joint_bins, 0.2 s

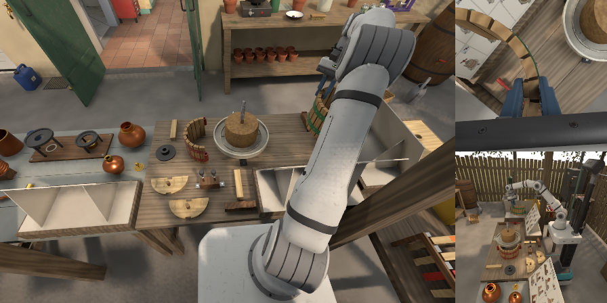R joints 29 42 65 5 90 15, 593 -269 350, -22 22 -95, 70 72 1, 19. Torso joints 556. Base. Head -5 53. Camera -1 144 819, 60 -5 -80, -8 -100 0

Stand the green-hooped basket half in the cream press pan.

123 120 139 115 127 89 0 128 128 128 128 128 128
